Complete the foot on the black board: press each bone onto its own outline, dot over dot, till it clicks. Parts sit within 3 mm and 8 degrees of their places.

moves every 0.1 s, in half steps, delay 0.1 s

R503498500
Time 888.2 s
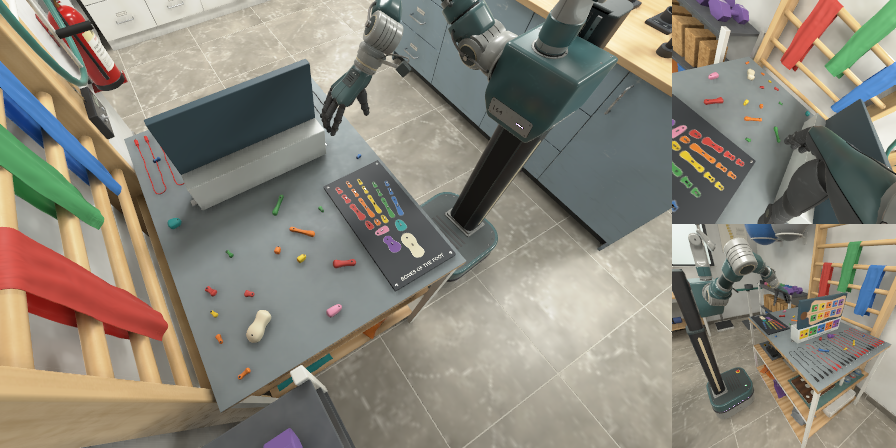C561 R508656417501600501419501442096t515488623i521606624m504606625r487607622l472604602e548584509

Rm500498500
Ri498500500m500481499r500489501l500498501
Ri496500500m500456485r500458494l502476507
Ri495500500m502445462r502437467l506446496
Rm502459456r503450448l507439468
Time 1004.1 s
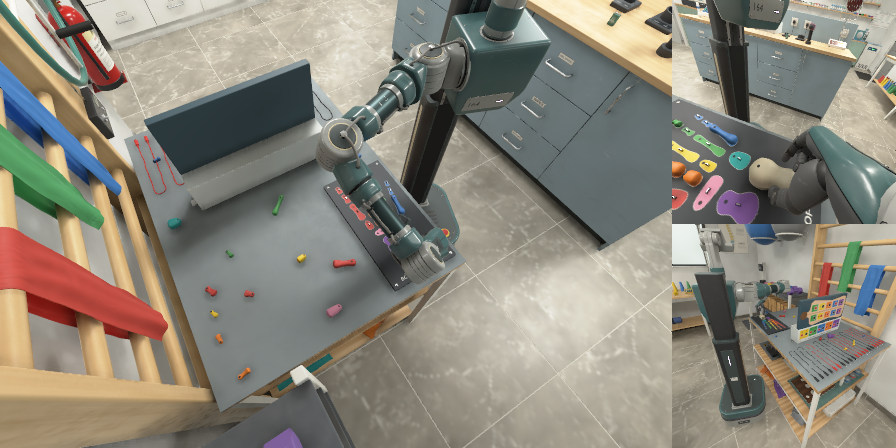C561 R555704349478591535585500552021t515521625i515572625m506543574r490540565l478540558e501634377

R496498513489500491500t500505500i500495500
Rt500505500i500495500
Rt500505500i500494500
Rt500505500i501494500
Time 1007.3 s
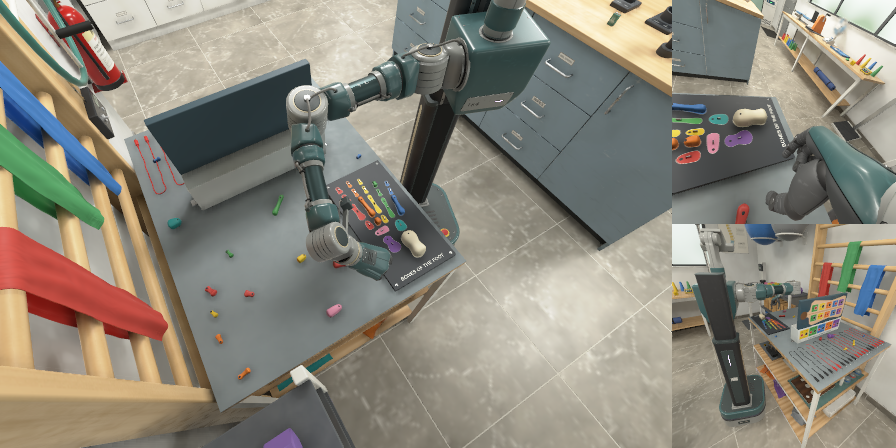C561 R519696329501598520597504475034t515513624i515580626m506544574r490539565l478540558e482632401

R380504470486560511500r500501501l501500501
R379506474487558513500l500499501
R377506481487556515500
R377508487489556517500
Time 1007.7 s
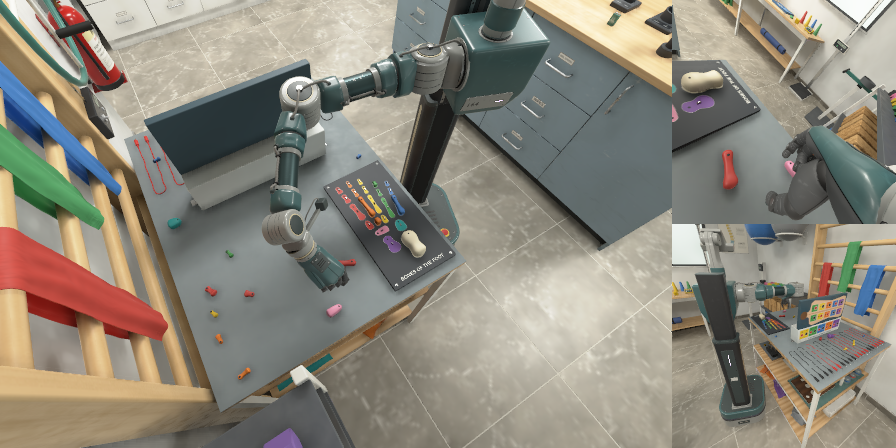C561 R492697321501600510576506435034t515513624i515580626m506544574r490540566l479539559e479633410

R378508491489554517500
R378508496491552520500
R378506505494550520500
R380504512497550520500
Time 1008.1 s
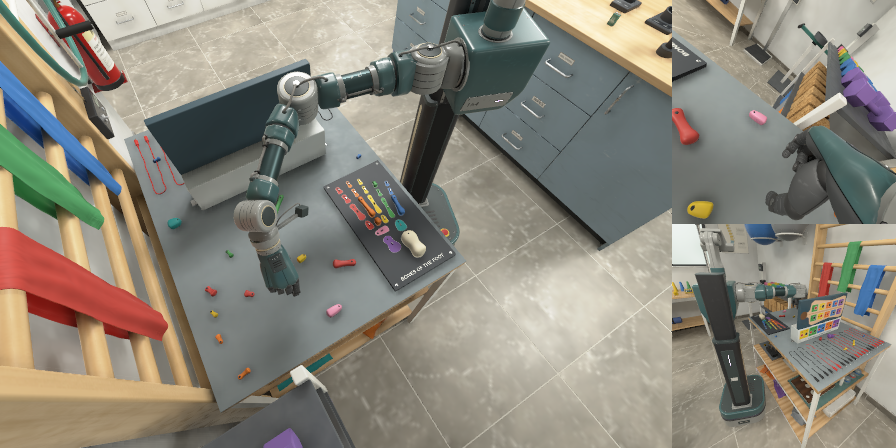C561 R461699318490599504538507408034t515513624i515580626m506544574r490540566l478539560e477634415

R381504522498548521500
R384502530500544523500
R387498542500542523500
R389496550503540523500
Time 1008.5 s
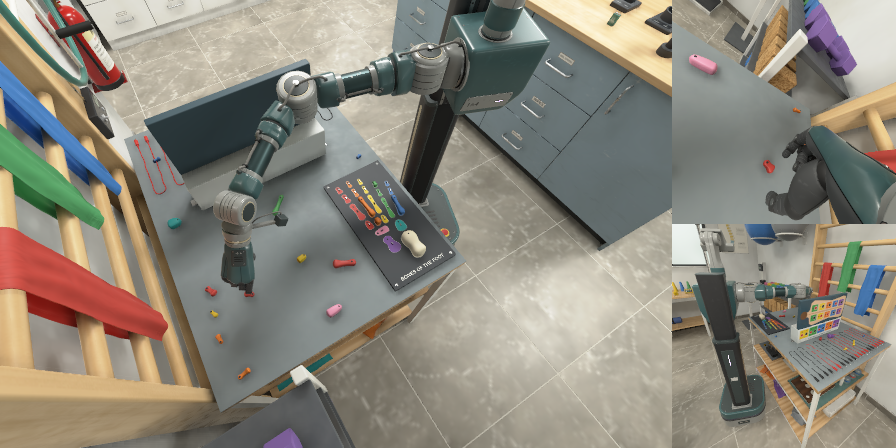C561 R434700323477597508503509400034t515513624i515580626m506544574r490540566l478539560e477634417

R392494556504536521500
R396494563504534521500
R401492570506532523500
R403492576507530524500
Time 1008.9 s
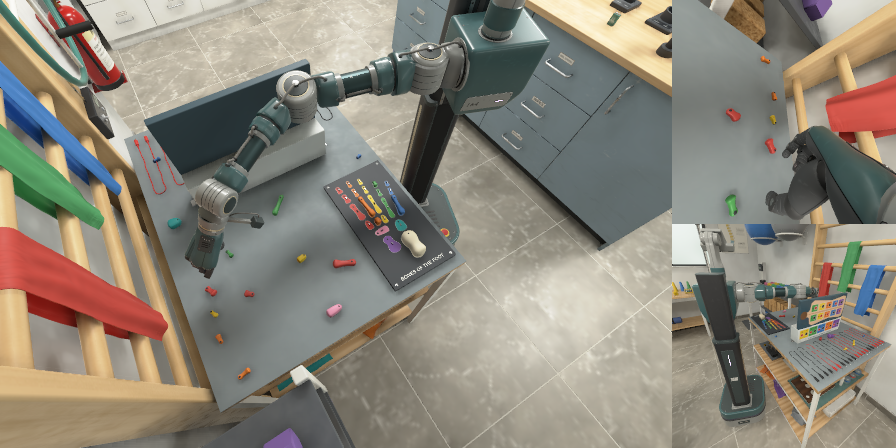C561 R412699334468593517477510403034t515513624i515580626m506544574r490540566l478539560e476635417

R406494579507528524500
R409496581507526524500
R415500584508524526500
R422508589510520527500e506514477
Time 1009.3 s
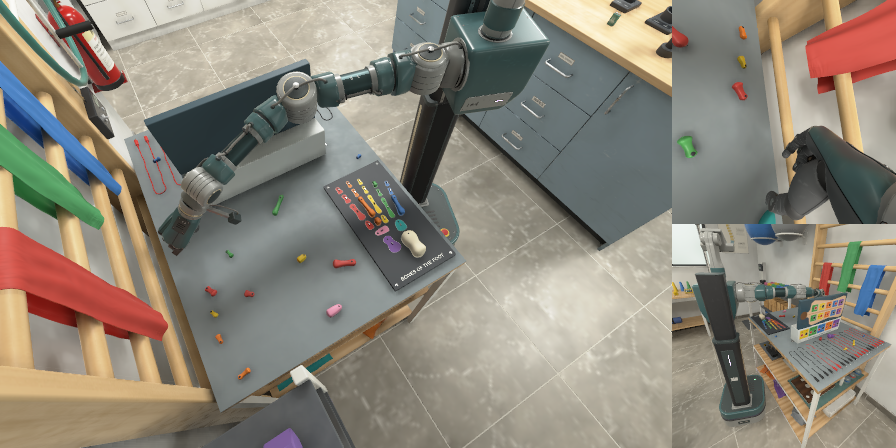C561 R390698350457586529455508411034t515513624i515580626m506544574r490540566l478539560e477635416

R436520586510514527500e503514483
R454530579507508527500
R474534562506502523500
R495534547506498517500
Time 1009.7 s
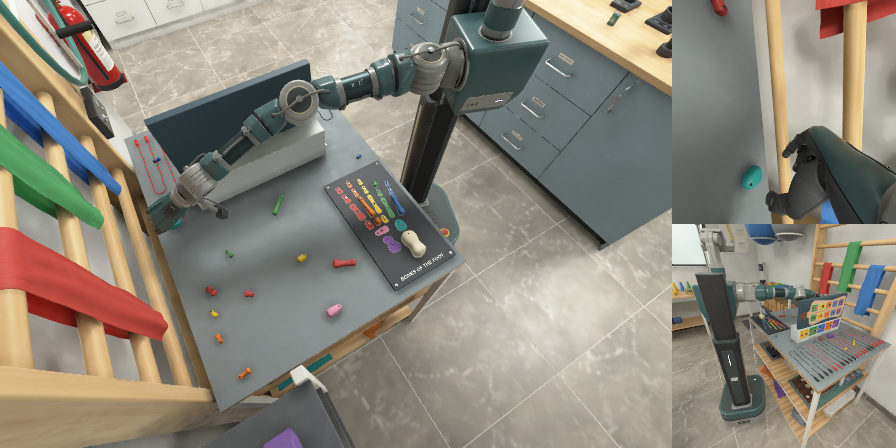C561 R372703370444573540444503417034t515513624i515580626m506544574r490540566l478539560e477638416

R508526526503496511500
R511510511500498506500
R511500506
hold
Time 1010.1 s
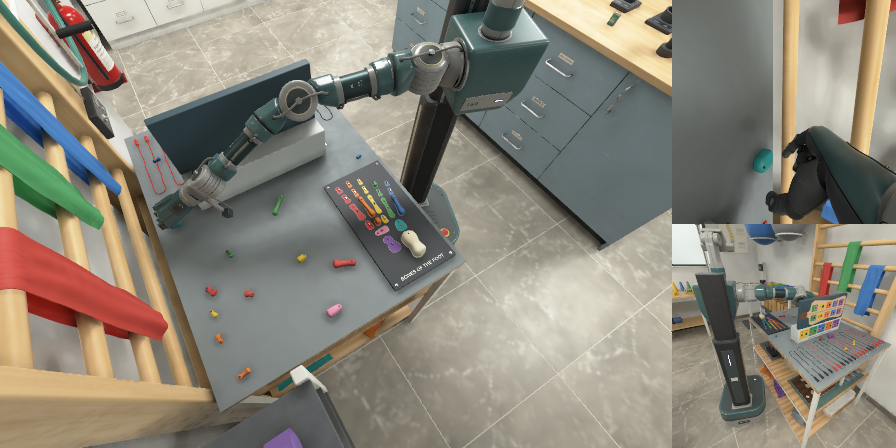C561 R371707374438568540446500416034t515513624i515580626m506544574r490540566l478539560e476638418

hold
hold
hold
R511510492500504500500
R516522482500508500500
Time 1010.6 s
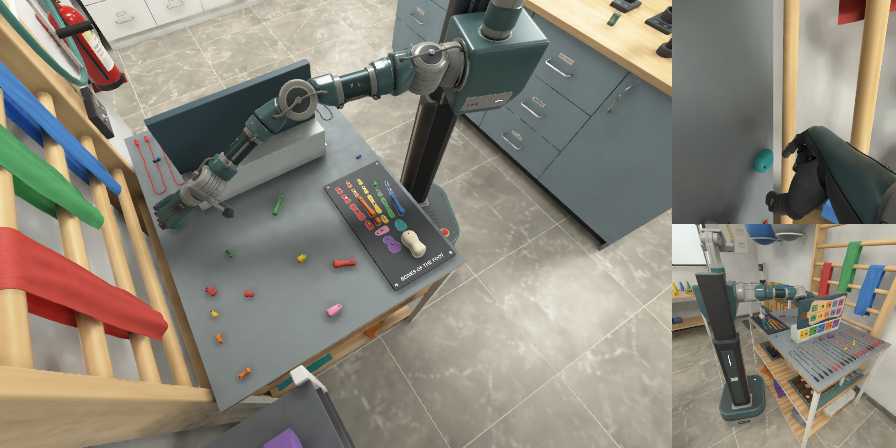C561 R371708374439568540445500416034t515513624i515580626m506544574r490540566l478539560e476638419

R516526482
R511522497
R508514506
R508506506t500503500i500497500
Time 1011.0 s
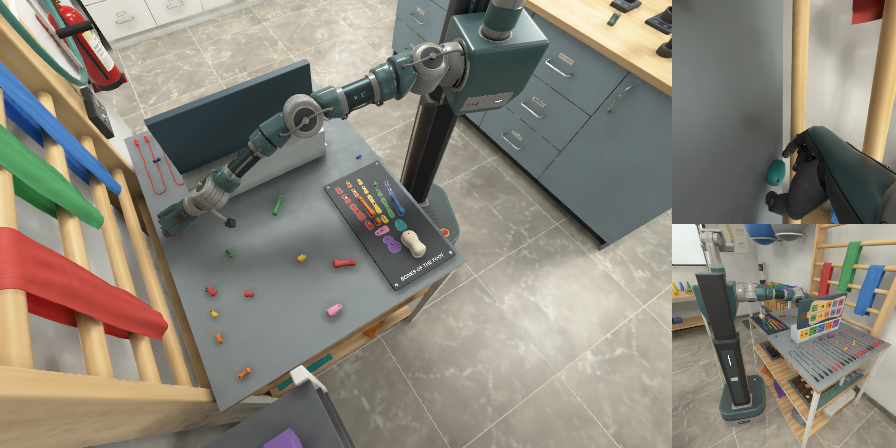C561 R372714371440568542443500418034t515513624i515580626m506544574r490540566l478539560e479644411

R510502504t500505500i500495500
Ri500495500
Rt500504500i500494500
R508496506t500504500i500494500
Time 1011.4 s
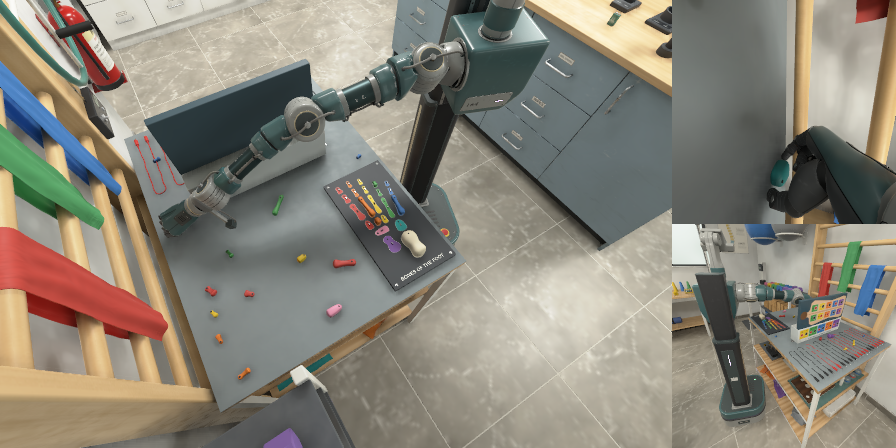C561 R372715371440568542443500418028t516517624i515576626m506544574r490540566l478539560e480646410

Ri500494500
Rt500504500i500494500
Rt500499500i500498499
R510496504t500505499i501494498m500500499r500500499l501500499
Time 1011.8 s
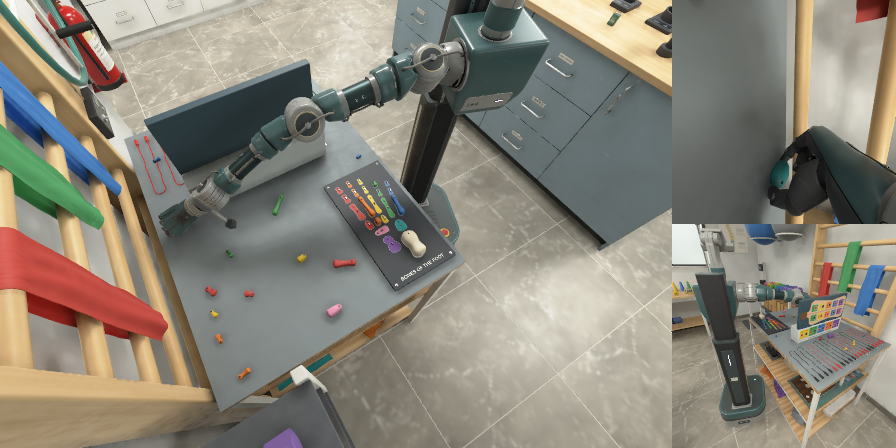C561 R372715371440568542443500418022t516519624i515570626m507544574r490540566l478539560e480646410

Rt500510498i501490497m500500497r500500497l501501498
Rt500514497i501488497l501500497
Rt501513498m500500497r500500497l501500497
Rm500500497r500500497l501500497
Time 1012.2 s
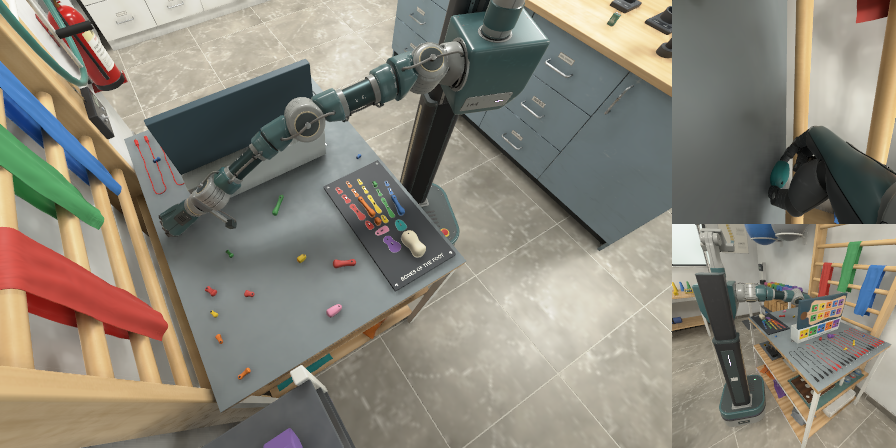C561 R372715371440568542443500418020t515521624i515569625m507544571r490540563l479539557e480646410

R511484503500502500500i502488498m500500497r500500497
R514464500499504499500m500500497r500500497l500500498
R526442492497514497500
R543426478497526494500m500500497r500501497l500500498
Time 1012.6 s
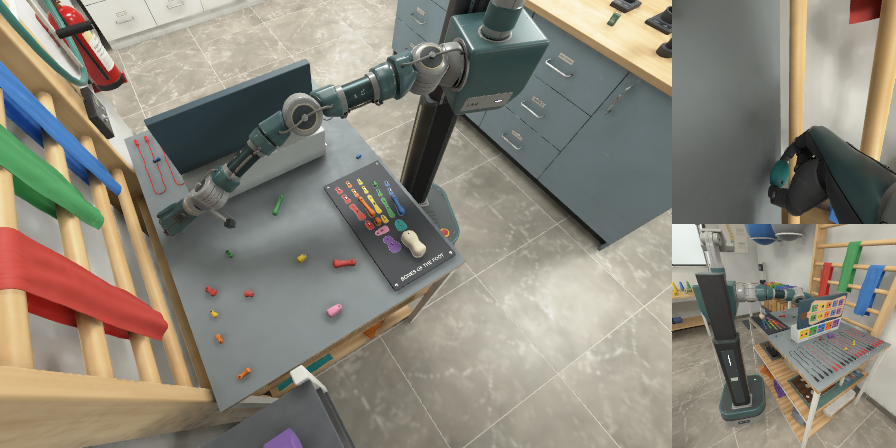C561 R373710370442569543441501419020t516521624i515569625m507544568r490540560l479539554e479643411

R562420458494536491500
R581424445492540491500m500500497l500501498
R597442436493538493500
R608464433493532496500m500501498r499501499l500501499
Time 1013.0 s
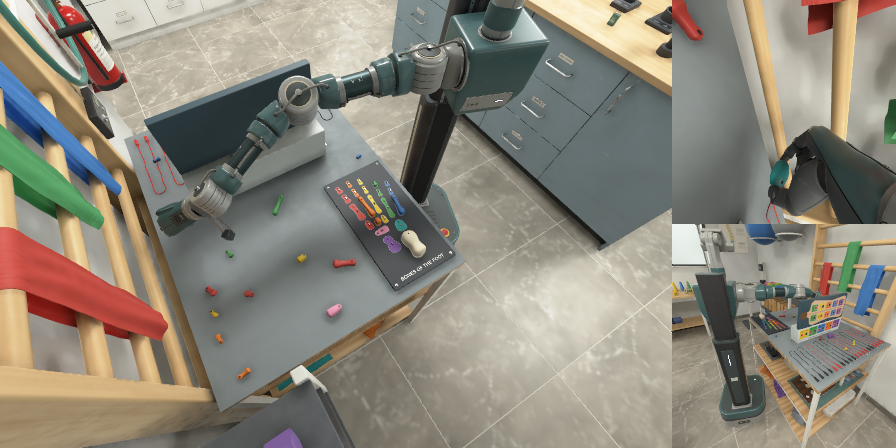C561 R387695360458574553422500437020t516521624i516569626m507544565r491541557l479540552e477635414

R615486431493524499500
R618504434494514500500
R621514437496504499500r500501499l500501499
R622518441496494499500
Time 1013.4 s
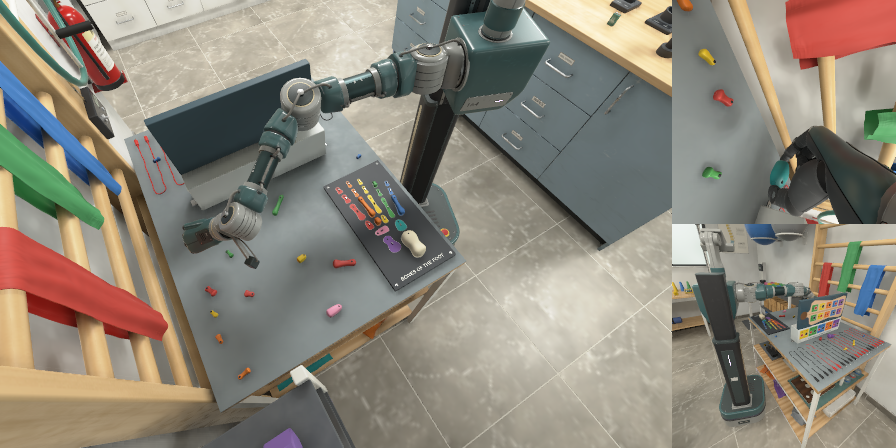C561 R412693346466577554414498449021t516521624i516569626m507545563r490542557l478540552e479634409

R625516447496484499500
R628514453496478499500
R628510458499472499500
R632508463499466499500
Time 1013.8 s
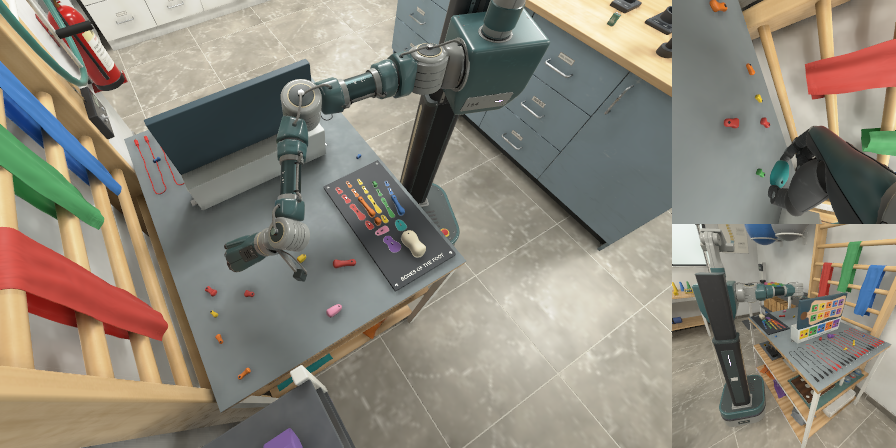C561 R442696333459579545423496436021t516521624i516569626m507545563r490542556l478541551e480634408

R633502467500464500500
R633496473501464499500
R634496477503464500500
R634494480501464501500
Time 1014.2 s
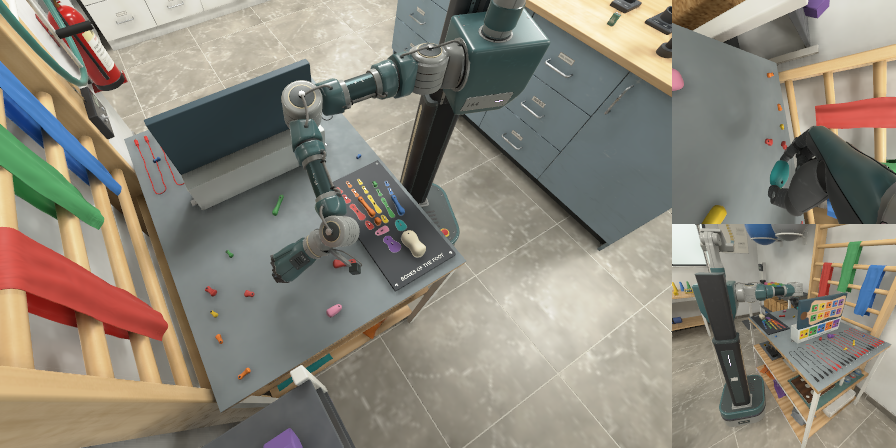C561 R466696327449579534440496420021t516521624i516569626m507545563r490542556l478541551e480634407

R634498480503462503500
R634504482504462504500e520494455
R633514481506462506500e529496444
R630526481506462509500e536500437
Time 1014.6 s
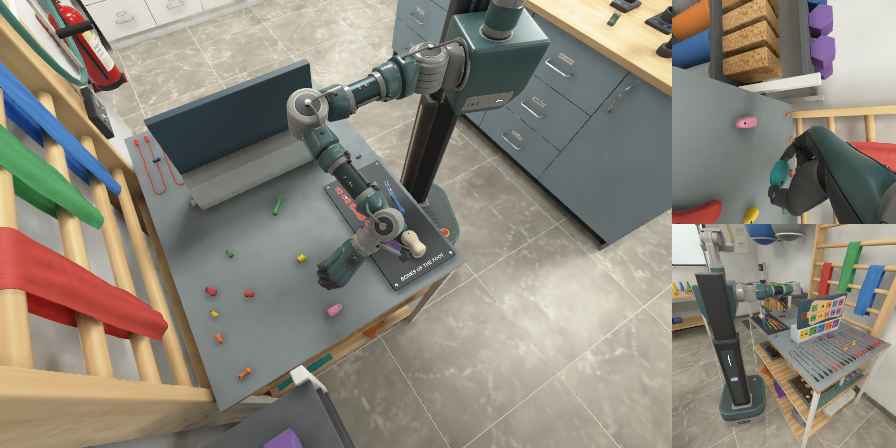C561 R498696321437576518469497405021t516521624i516569626m507545563r490542556l478541551e485633396

R616542484507464510500
R595552485507468510500
R568556489506474511500
R544550493503482509500
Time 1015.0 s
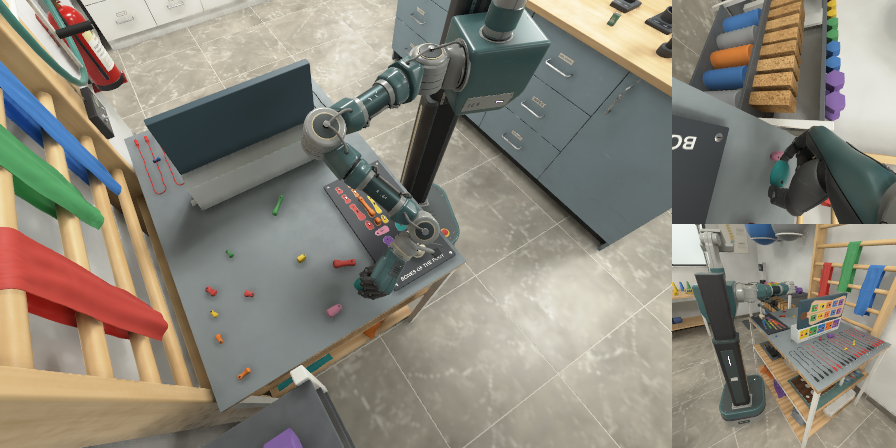C561 R518705317429571507490500400021t516521624i516569626m507545563r490542556l478541551e492636386

R525534497501490504500
R508512500501496501500
R501500501
hold
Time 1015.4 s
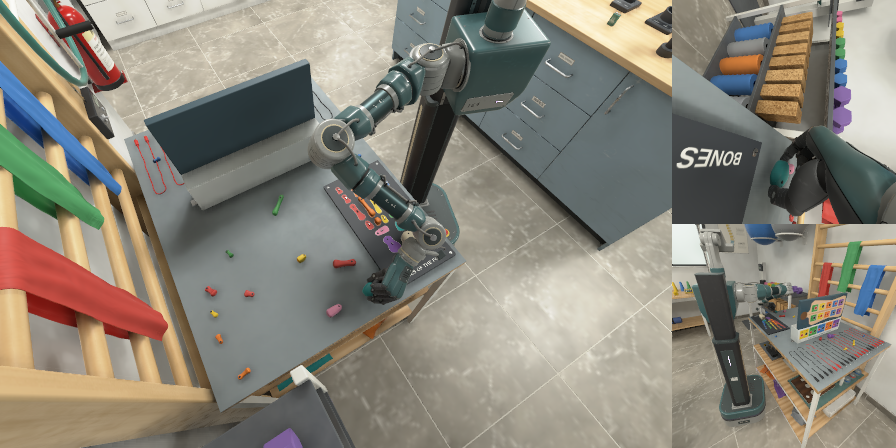C561 R522711316427568503497501400021t516521624i516569626m507545563r490542556l478541551e497639381

hold
R499506501496498499500
R496514499492496497500
R496516501
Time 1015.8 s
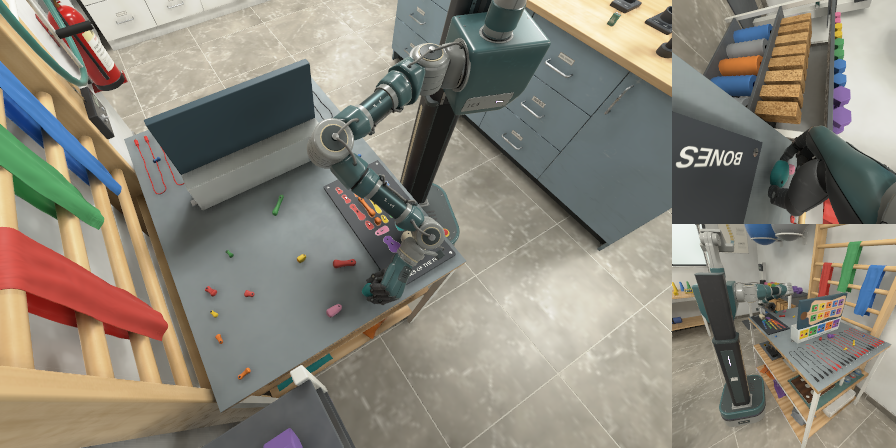C561 R521713316427569501498499400021t516521624i516569626m507545563r490542556l478541551e496639382

R499512501497498500500
R501506501
hold
R501500501
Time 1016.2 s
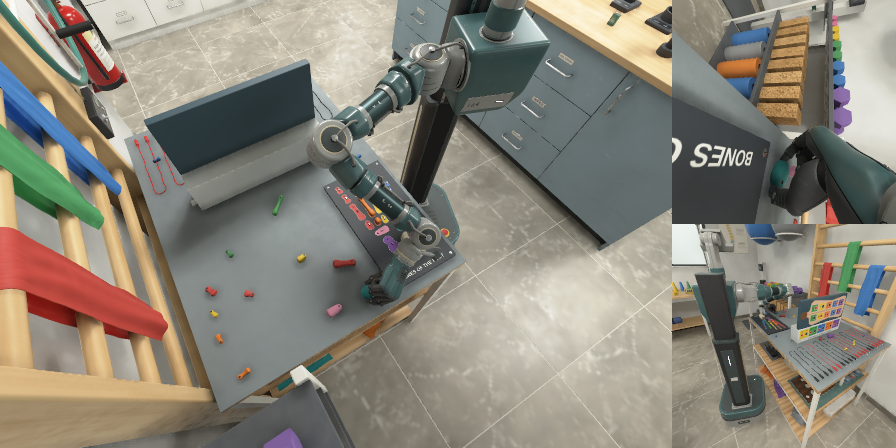C561 R521715316428569498499497400021t515521624i516569626m507545563r490542556l478541551e496640382

hold
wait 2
R501498501t502509499i500491498r500501500
Rt501503500i500497500r500501500
Rt500499500i500501500r500499500
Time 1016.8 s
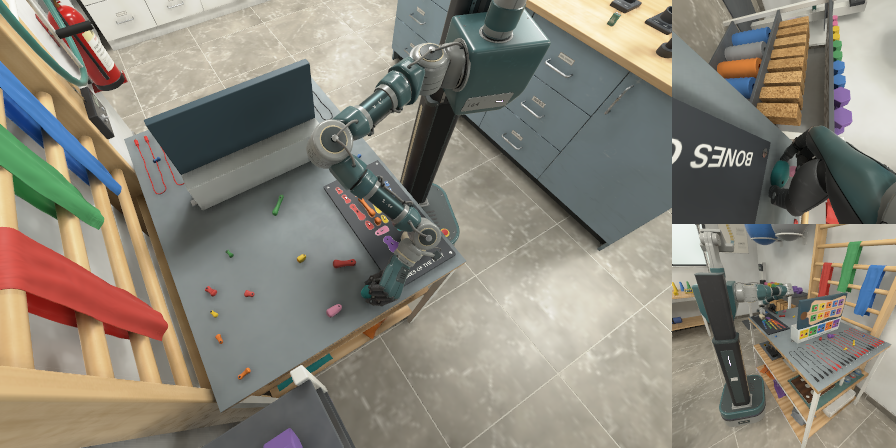C561 R521715316428569499499497400021t515521624i515569626m507545563r490542556l478541551e496640382

Rt500499500i501501500r500499500
Rt500498500i501502500
Rt500498500i500502500
Rt500496500i500504500
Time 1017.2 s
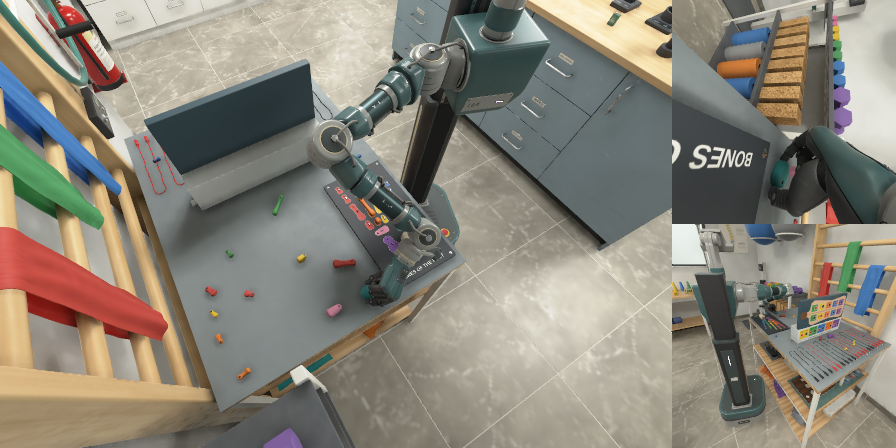C561 R521715316428569499499497400024t514519624i516571626m507545563r490542556l478541551e496640382

hold
Ri500502500
hold
Rt501501500i500502500m500499505r500500503l500499501
Rt501502500m500498507r500499504l501498505
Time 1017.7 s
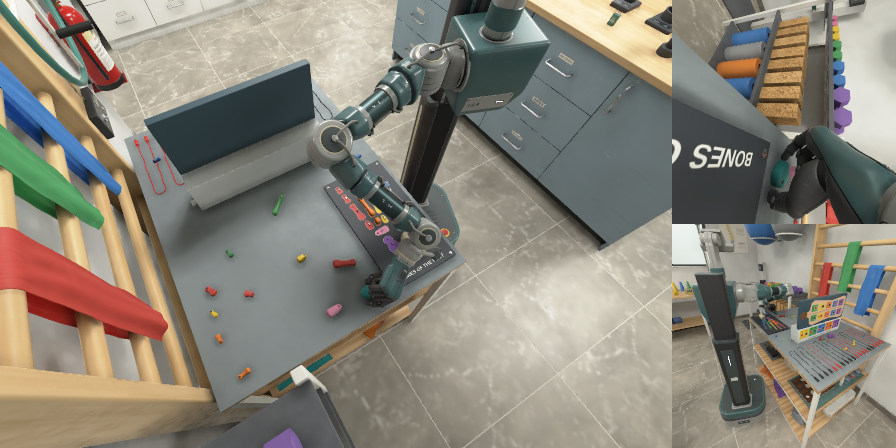C561 R521715316428569498499497400029t514515624i515575626m507545563r490542556l478541551e496640382

Rm500499507
hold
Rr500500502l500500502
R501494501m500500501r500499503l500500502
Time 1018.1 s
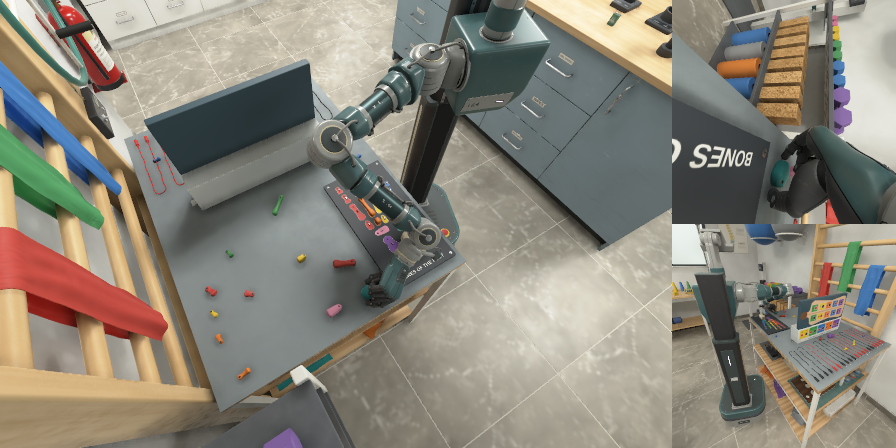C561 R521715316428569499499497400028t515517624i515577626m507543571r490541560l479539555e496640382

R501478501m500500502
R501462504500498497500r500499503l500500502e490478510
R499462504500492492500m500500502e474478528
R499472504500482483500r500500502l500500502e462482546
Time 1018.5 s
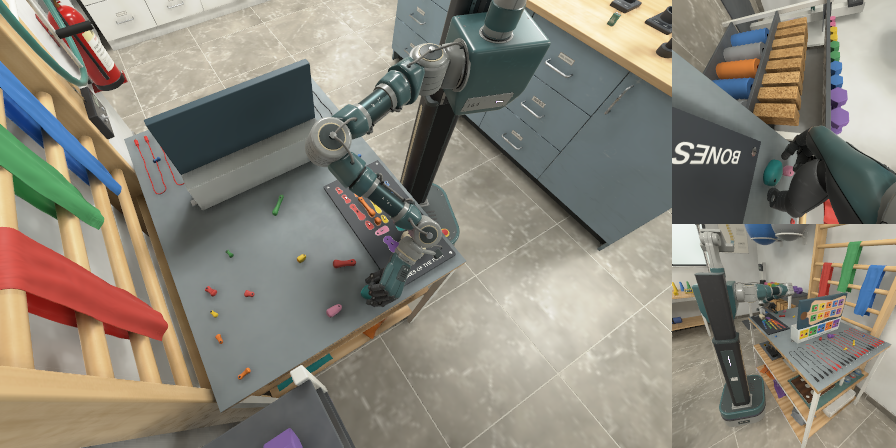C561 R521711316428570498500497400028t515517624i515577626m507543573r490540563l478539557e495638383

R494482506503468472500
R493486504507458462500r500500501
R490490504512454458500
R491490503513454459500
